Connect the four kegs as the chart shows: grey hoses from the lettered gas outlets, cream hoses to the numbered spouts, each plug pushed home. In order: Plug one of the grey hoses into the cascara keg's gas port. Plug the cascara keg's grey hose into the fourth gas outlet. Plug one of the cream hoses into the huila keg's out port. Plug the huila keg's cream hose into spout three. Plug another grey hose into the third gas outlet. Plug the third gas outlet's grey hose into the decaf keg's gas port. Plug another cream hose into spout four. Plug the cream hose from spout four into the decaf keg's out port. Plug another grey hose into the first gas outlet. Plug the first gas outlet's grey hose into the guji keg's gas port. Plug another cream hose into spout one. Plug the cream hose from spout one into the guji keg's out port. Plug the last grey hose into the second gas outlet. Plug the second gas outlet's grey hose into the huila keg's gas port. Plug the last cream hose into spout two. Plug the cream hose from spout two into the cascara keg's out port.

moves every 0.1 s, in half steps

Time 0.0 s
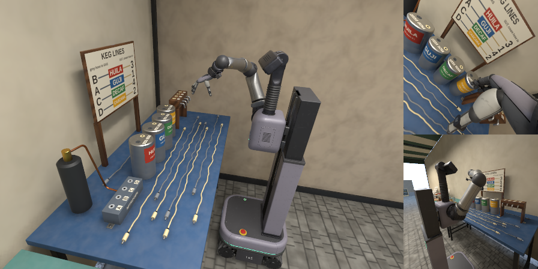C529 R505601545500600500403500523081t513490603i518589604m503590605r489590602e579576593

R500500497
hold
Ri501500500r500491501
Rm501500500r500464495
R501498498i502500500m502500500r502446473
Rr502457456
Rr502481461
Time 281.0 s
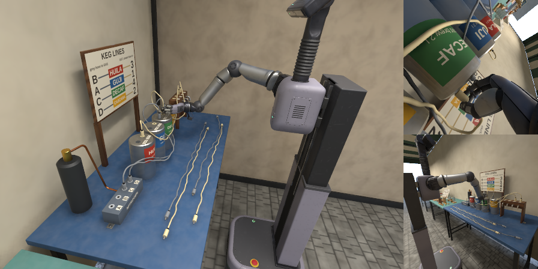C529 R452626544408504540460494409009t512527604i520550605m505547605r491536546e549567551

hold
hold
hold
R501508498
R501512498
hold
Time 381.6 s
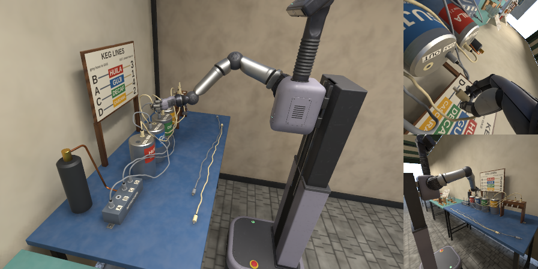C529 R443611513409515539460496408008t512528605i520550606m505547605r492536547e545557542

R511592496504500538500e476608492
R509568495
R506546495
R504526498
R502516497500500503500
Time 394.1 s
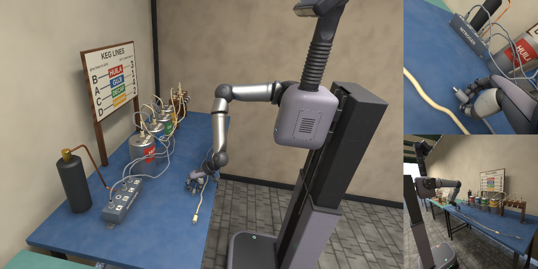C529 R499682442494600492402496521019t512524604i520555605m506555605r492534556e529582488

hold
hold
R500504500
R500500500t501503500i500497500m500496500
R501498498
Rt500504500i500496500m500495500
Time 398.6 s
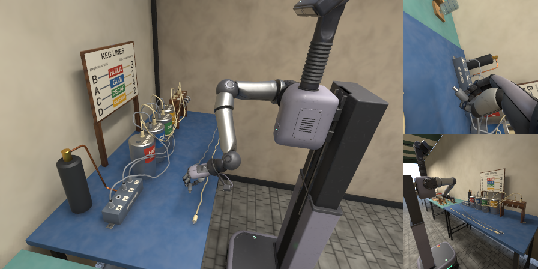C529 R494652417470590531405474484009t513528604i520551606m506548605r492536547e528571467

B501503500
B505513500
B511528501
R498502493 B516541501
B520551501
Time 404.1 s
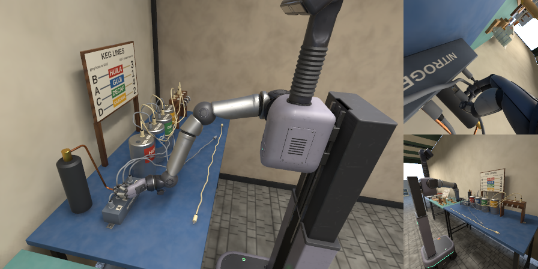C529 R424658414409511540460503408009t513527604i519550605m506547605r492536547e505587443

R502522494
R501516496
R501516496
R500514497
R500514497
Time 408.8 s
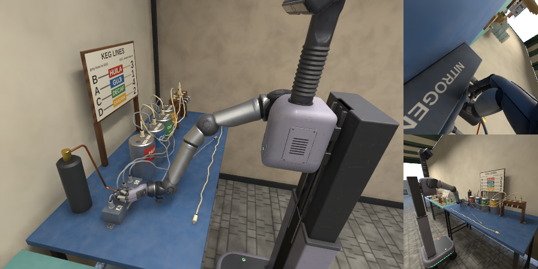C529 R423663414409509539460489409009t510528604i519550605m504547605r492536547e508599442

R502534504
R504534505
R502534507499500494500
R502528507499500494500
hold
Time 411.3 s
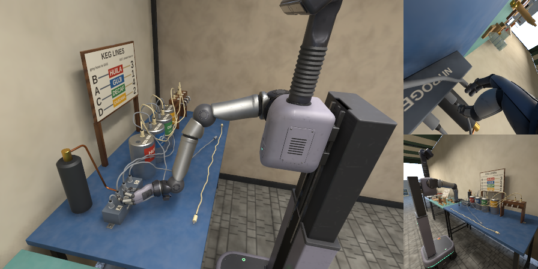C529 R432659410409511539461501408028t513520604i520558605m506564606r492534555e506589443

R569432472m500499500
R557438478m499495499
R538458486m499494499
R520476493
hold
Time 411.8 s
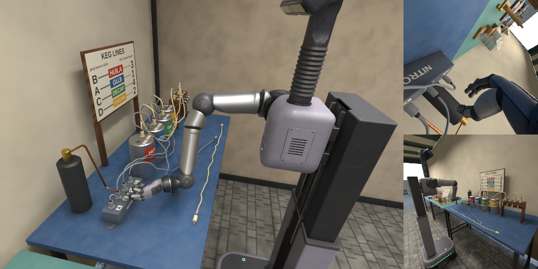C529 R440650406409511539460501408025t513520604i520558605m505558605r492534555e504579445

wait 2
R501498498
R503498500t500503500i500497500m500497500
R511492509500498493500t500505499m500498499
R522486524501494483500t500502500m500498500
R542474550504490465500t500505499i500497499m500497499
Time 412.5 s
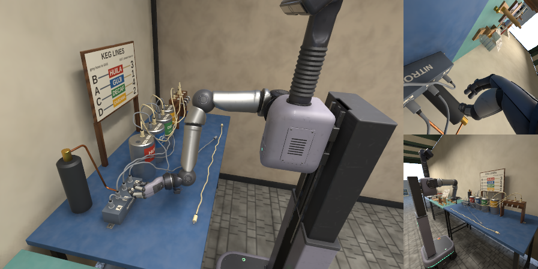C529 R442649408409515538462503408019t513524604i520555605m505556605r492534555e504576446

R561464575505484448500t500500501i500499500m500500501
R579454594506480436500i500501500e543350601
R591446605506478426500e569342614
R597442610505476421500t500499500i500501500
R599442611507476419500
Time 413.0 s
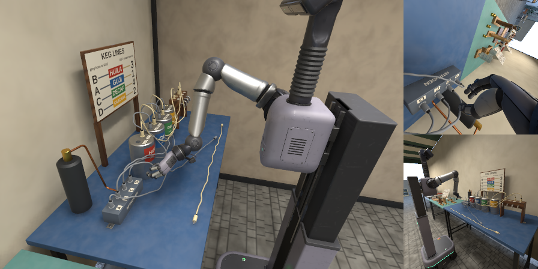C529 R457641425419552527480519404019t513524605i520555605m505555606r492534555e513550464

R597444613506476416500
R597444613508474418500
R598444616508470420500
R599446617507466425500e619490604
R600448620508458430500
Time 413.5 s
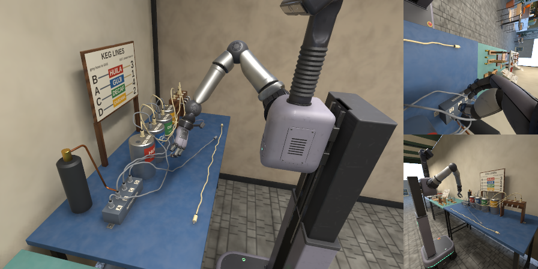C529 R477632446450585517511525404020t513523605i520555605m505555606r492534555e537536486

R600450620508450438500
R600450620505442441500
R600452622504438445500
R600452622504438445500
R600452622503438447500
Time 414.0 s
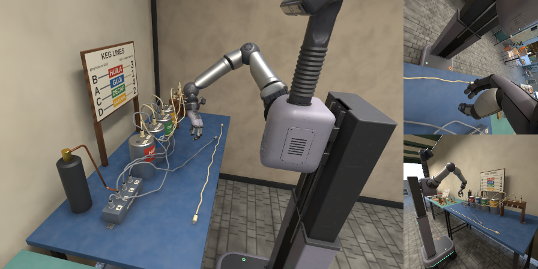C529 R498624468480598506554516417020t513523605i520555605m505555606r492534555e552539496

R594454617503440450500
R588458608504444452500
R571464588503454460500
R553474566503466470500
R532484540503478480500
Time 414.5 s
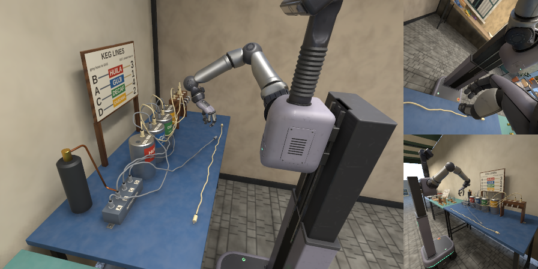C529 R514617486505600504579499439020t513523605i520555605m505555606r492534555e555539497

R517490521
hold
hold
hold
hold
B500499500
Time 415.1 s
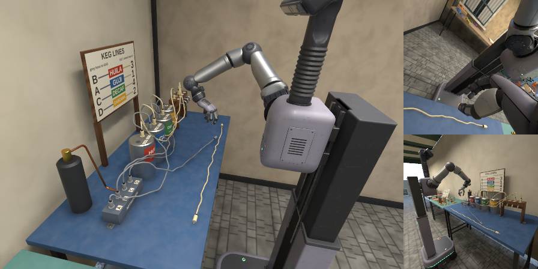C529 R515617488508600505581496442020t513523605i520555605m505555606r492534555e554538497

B500494500
B500484500
B500472501
B499460501
B499450501
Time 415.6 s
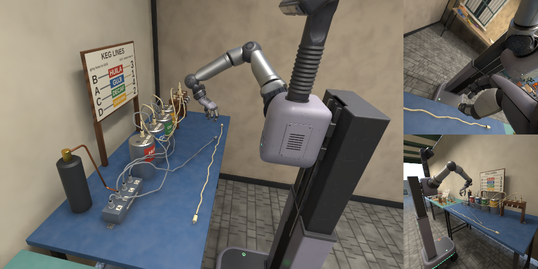C529 R517616497508600505581496442020t513523605i520555605m505555606r492534555e556538507

B499442500
B500436500
B500432501
B500431501
B499432501
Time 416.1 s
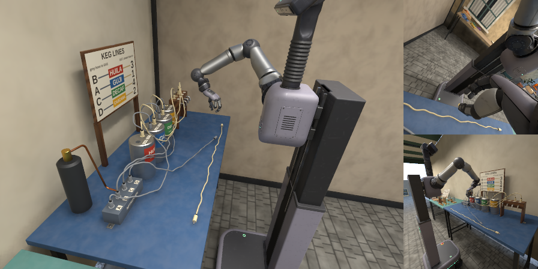C529 R524617530508600505581496442020t513523605i520555605m505555606r492534555e563538539

B499436501
B499441501
B500448500
B500457500
B500468500
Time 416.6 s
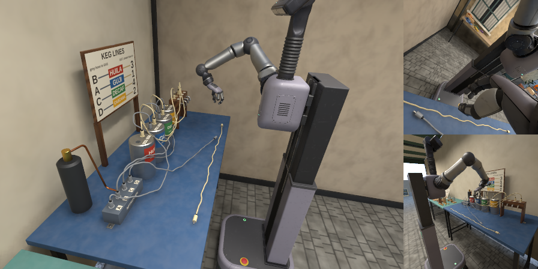C529 R529617559508600505582496442020t513523605i520555605m505555606r492534555e568538568

B500479501
hold
hold
hold
hold
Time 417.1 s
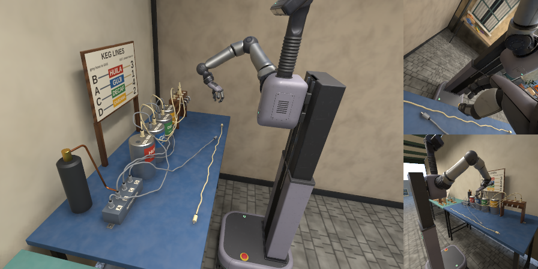C529 R530616563508600505582496442020t513523605i520555605m505555606r492534555e569538573

hold
hold
R501500498
hold
hold
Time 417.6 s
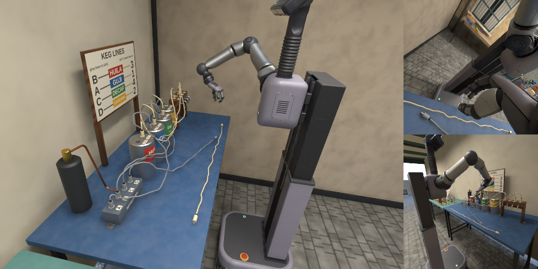C529 R530617564508600505582496442020t513523605i520555605m505555606r492534555e569538573

hold
R501514498
R501532498
R501564496500498500500
R501592496500496500500
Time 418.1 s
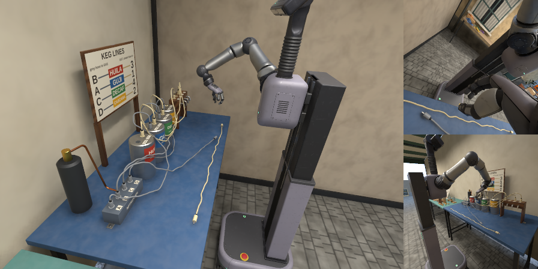C529 R530621564508600505582496442020t513523605i520555605m505555606r492534555e568540573

R501618496
R502634497500496500500
R504642495500496500500
R504644495500494503500
R504640495500494503500
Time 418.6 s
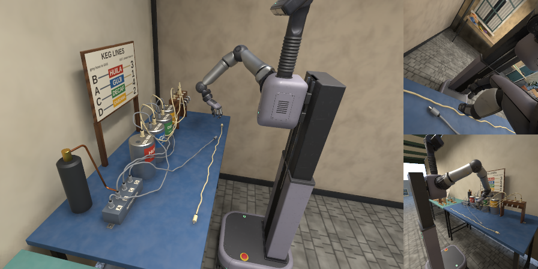C529 R530646563509599505583496445020t513523605i520555605m505555606r492534555e557551574

R504630495
R504606495
R502578497500498500500
R502546497
hold
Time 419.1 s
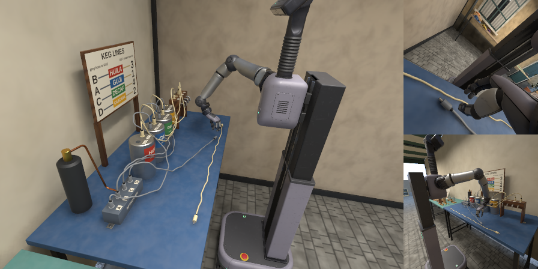C529 R531666563508599505584496447020t513523605i520555605m505555606r492534555e548564572

hold
hold
hold
R501510498502498501500
R501524498
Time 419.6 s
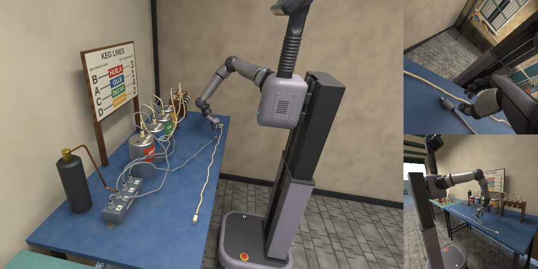C529 R531668563508600506585496447020t513523605i520555605m505555606r492534555e548565572

R500546500500496500500
R500562500499494502500
R500566500
R501558498
R501546498
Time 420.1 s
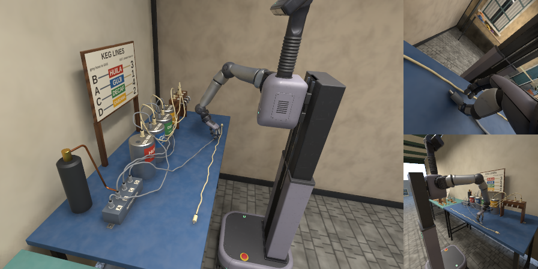C529 R531679563507600505586496449020t513523605i520555605m505555606r492534555e544573570

R503534500
R501524498
R501516498
R501510498
R501508498
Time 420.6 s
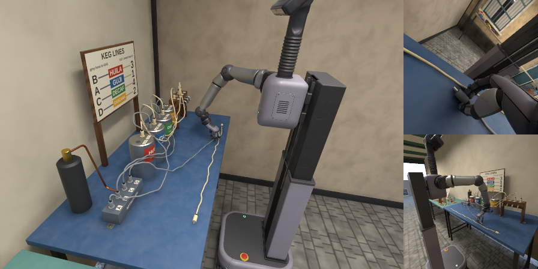C529 R531682563507600506586497449020t513523605i520555605m505555605r492534555e543576569

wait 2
R501502498
R501498498t500504500i500496500m500495500
Rt500505500i500495500
Ri500495500m500494500
Rt500505500i500495500m500495500
Rt500501500i499500500m500495500
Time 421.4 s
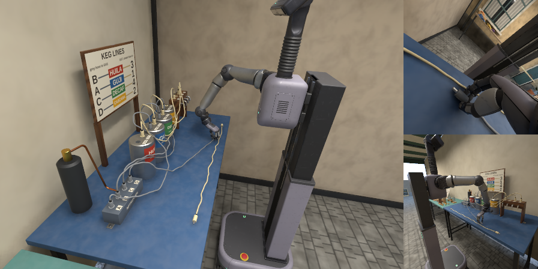C529 R531682563507600506586497449012t513526605i520551606m506550606r492534555e543576569

Rm500494500
Rt500506498i499496499m500498499
Rt501513496i499493498m499497497r500500498
Rt501519494i499491497m499495496
Ri499490497m499493496r500500497
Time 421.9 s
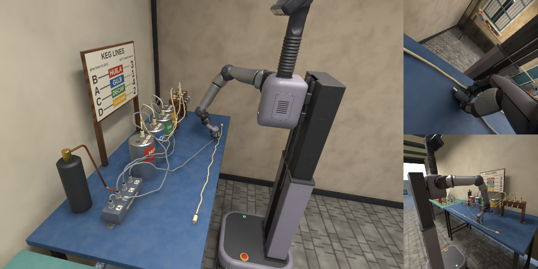C529 R531682563507600505586497449010t513527605i520551606m505548605r492534554e543576569

hold
Rr500500498
Rt502517494r500500498
hold
Rr500500498
hold
Rr500500498
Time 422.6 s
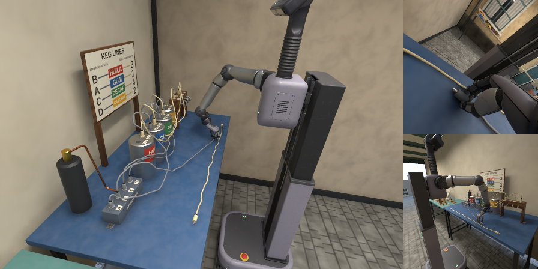C529 R531682563507600506586497449009t512528605i520550606m505548605r492534549e543576569

Ri498491497
Rt501512496i499494498m500496498r500500501
Rt501503499i499500499m500502500r500500504
Rt500497499i500504499m500507500r500500506
Rt500496500i500504500m500507500
Rt500496500i500504500r500500503
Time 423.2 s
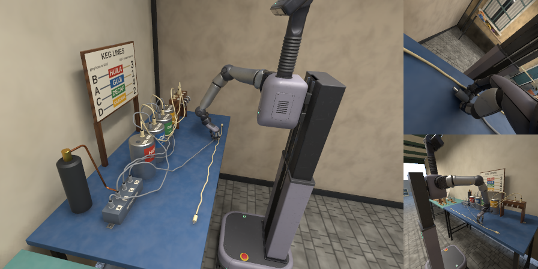C529 R531682563507600505586497449016t512525604i520554605m505554605r492534554e543576569

R501498498500498500500i500502500m500502500
R501500498500496500500t500499500
R500502500500492500500
hold
Ri500499500
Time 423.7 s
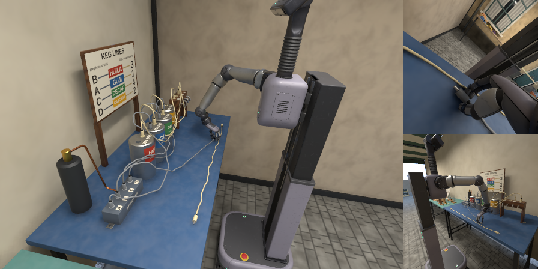C529 R531682563507600506588497452020t513524604i520556605m505556605r492534555e543576568

hold
R503502500
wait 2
R501498498t500499501
R501496498501500498500t500503500i500496500m500496500
Rt500504500i500495500
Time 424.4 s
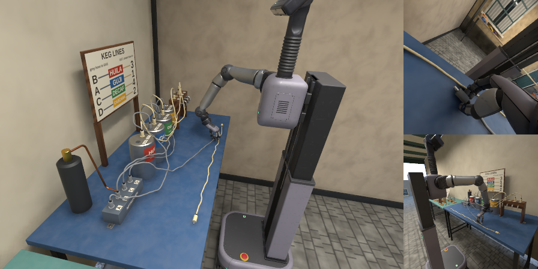C529 R531682563507600506588497453016t512525604i520553605m505554605r492534555e543576568

Rt500505500i500495500m500495500
Rt500501500i500499500m500495500
Rt501499500m500495500
Rm500495500
Rm500497500
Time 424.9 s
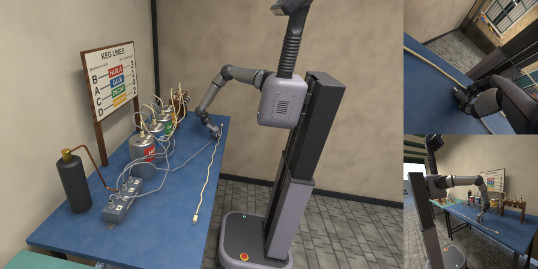C529 R531682563507600506588496453013t513524605i520552606m505547606r492534555e542576568

Rt500508498i499496499m500499499
Rt500512497i499495498m500498498r500500498
Rt500510498i499496499m500499499
Rt501509498i499495499m500497499r500500497
Rt501511497m500496498
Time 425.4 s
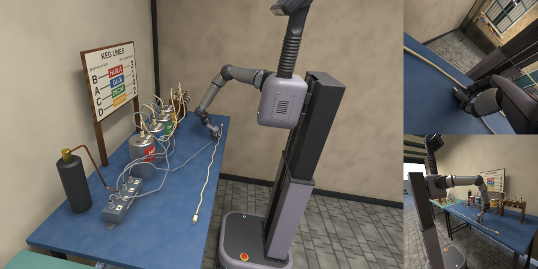C529 R531682563507600506588496453010t512527604i520551606m505548605r492534553e542576568

Rt501512497i499493498m500494498r500500498
Rr500500498
Rr500500498
Rt501513496i499492498m499494497r500500498
hold
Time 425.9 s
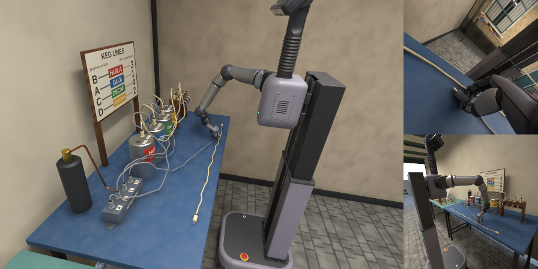C529 R531682563507600506588496453010t512527605i520551606m505548605r492534550e542576568

R501498498r500501498
R501494498
R500486497
R498472493498502503500
R494456485494504505500m500494497r500501499
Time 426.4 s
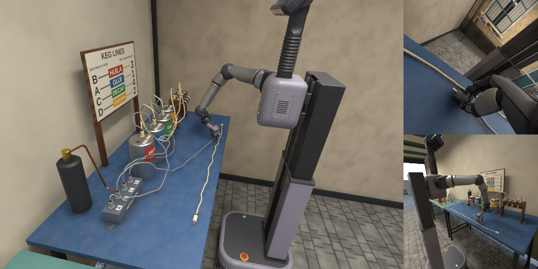C529 R531680563507600506588497452009t512527605i521550606m505548605r492535548e543575569

R486438469485512513500
R478424450477518520500
R468412433469526527500
R463404421463530532500t502515495i498492497m499493497r499501499
R459400413460532535500t502516495i498491497m499492497
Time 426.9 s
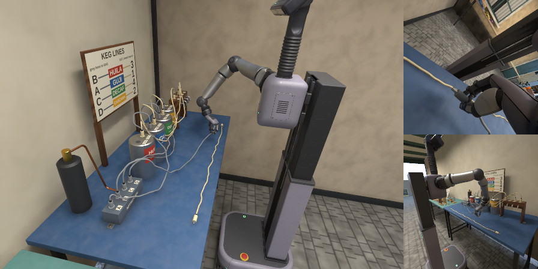C529 R525665552491599489580501441009t512527605i520550606m506548605r491536547e552565575

R458400410458532536500t502518494i498490496m499491496
R457400409458532536500
R457402409458534536500
R452404408459534537500
R449410405464534538500
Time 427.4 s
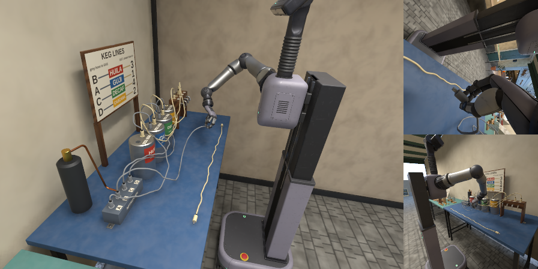C529 R515646535462588469565501424009t512527605i520550606m505547606r491536546e568561582

R442422402470532535500
R434432399476530535500
R426442396484530533500
R420448393487530533500
R417452391490530533500
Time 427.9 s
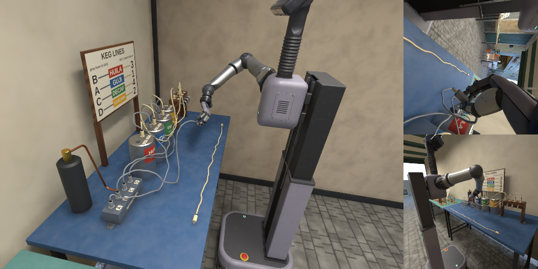C529 R500633516438572469547504412009t512527605i520550605m505547606r491536546e569561582

R417454391490530533500
R416456390492530534500
R416456390492530534500
R416456390492530534500
R416456390490530533500
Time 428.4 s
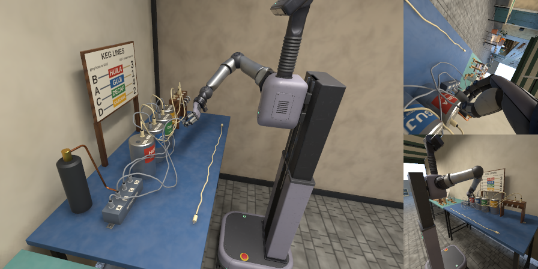C529 R482623496419555481528508404009t512527605i520549605m505547606r491536546e555560576

R415454387490530533500
R414454389490530533500
R413454390493530532500
R411456396492532530500e414500399
R405456407493536525500e421496389
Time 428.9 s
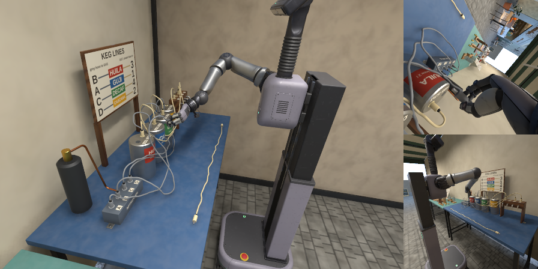C529 R464614478407537496506506400009t511527605i520549605m505547606r491536546e537559561

R399458418494542521500e429494382
R394456431496546515500e440488378
R389458440494548511500e449486373
R389458448495548509500e459490373
R395460452495546506500e466498373
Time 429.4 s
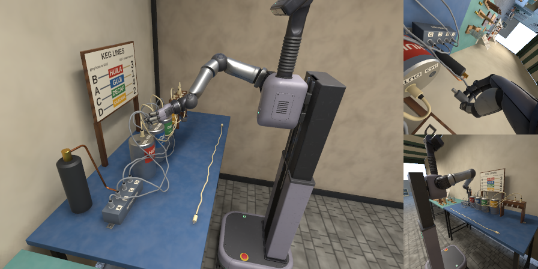C529 R443606468407529524476502403009t511527605i520549605m505547606r491536546e525557538

R415466460495538506500
R438474470496528505500
R465482480498518503500
R483490489
Rt503516495i498492498m499492497
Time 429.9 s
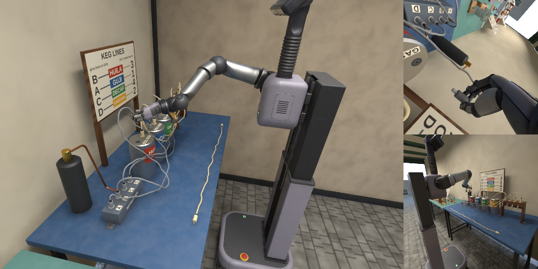C529 R433602464412528538461500408009t511527605i520549605m505547606r491536546e522558523

Rt503513496i498493498m499493497
hold
Rt503514496
hold
hold
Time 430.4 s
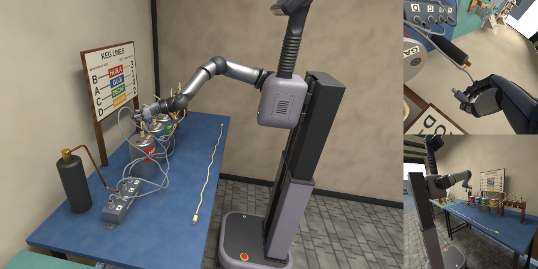C529 R433602464412528538460500408009t511527605i520549606m505548606r491536546e522558523

R503524500500500510500
R504550501499500522500
R509582502500502533500t503515495
R512596501497502540500t502514496e487610487
R513600500498502542500
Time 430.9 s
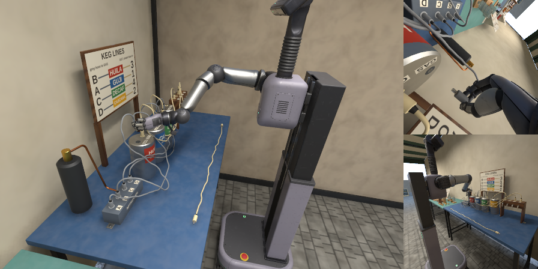C529 R433614464409513539460493409009t511527605i520549606m505548606r491536546e520568522

R513590500496502538500
R511568499499500527500
R508544499498500516500t503514496
R507526498
R504518498
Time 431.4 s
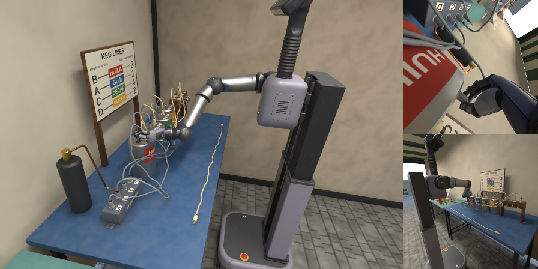C529 R435625464408500539461486409009t511527605i520549606m505547606r491536546e520582518

R501514498
R501512498
R501510498
R501508498
R501508498
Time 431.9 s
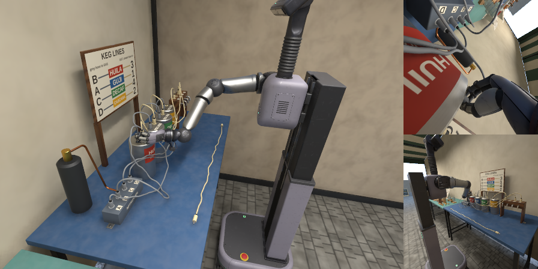C529 R435627464408500539461486409009t510527605i520549606m505547606r491536546e520584517

Rt503516495i499492497m500492496
Rt504517494i499491497
Rt504519494m500491496
hold
hold
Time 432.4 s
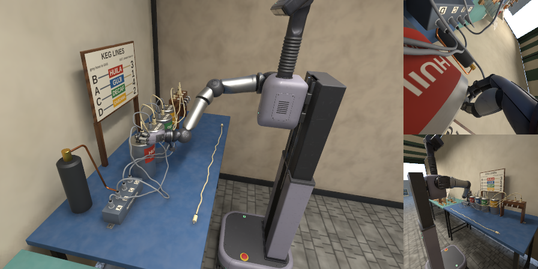C529 R435627464408500539461486409009t510527605i521549606m505548606r491536546e520584517

R502514504t504521493i498490496m499489495
R502524507497500500500t504521492i498489496
R501530508
R501532508494500501500t505521492
R501532508
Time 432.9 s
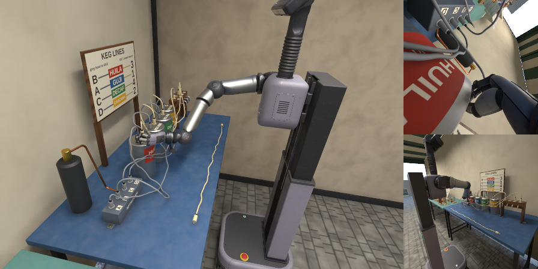C529 R435628465408498539462483409008t509529604i521550606m504549607r491536546e520586517

R500534507497500498500e506526502
R500534507
R501534508
R501528508
hold
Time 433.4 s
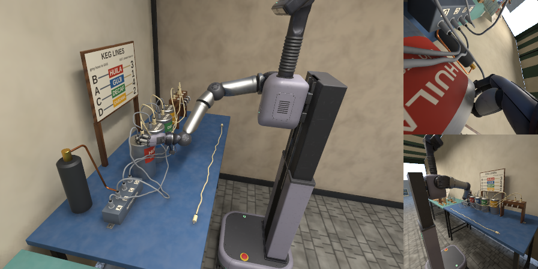C529 R435630465408498539462482409008t508530604i521551606m504551607r491536546e521589517

R501526508
R501526508
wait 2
R500512500503500492500
R499498494506500492500
R499492492
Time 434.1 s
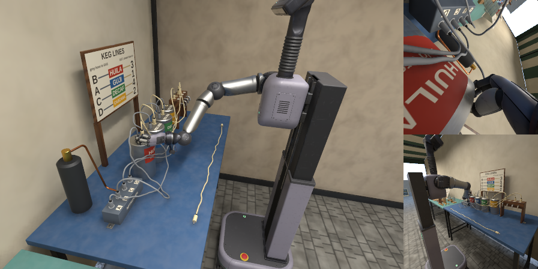C529 R435630465408499539462484409008t509530604i522551606m504551607r491536546e521588517

R500490493506500495500t504514496i497490497m501489495
R501490496t501505499i499497499m500497499
Rt499501499i500502500m499502500
Rt499500499i500503500m499504500
Rt498499499i500504500m499505500
